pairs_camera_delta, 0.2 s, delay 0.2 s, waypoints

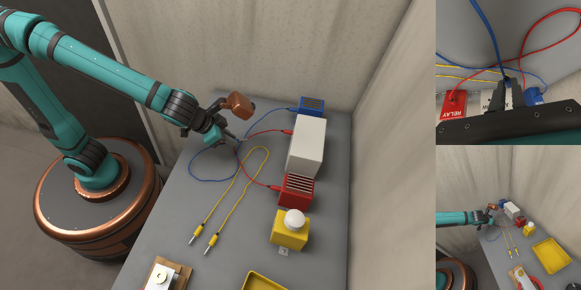R 47 -17 816, 66 36 66, -18 -78 60, 13. Camera 702, -5 -61 -79

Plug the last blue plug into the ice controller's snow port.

position x=+95 y=+32 z=-25 rotation rx=+0.9 ry=+14.9 rz=+18.5 grip=-12
